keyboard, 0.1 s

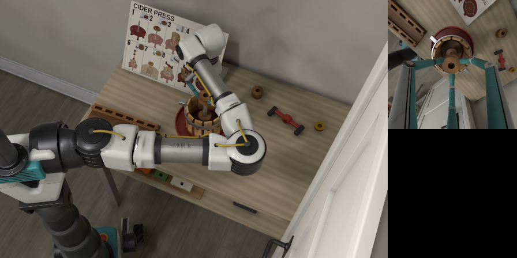R 37 1326 900, -1 100 0, 99 1 -12, 39, tips 0 -29 198, 21 12 198, -21 11 198. Base. Camera 1595, 0 87 50, 100 1 0

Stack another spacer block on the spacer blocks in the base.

> f11 x15
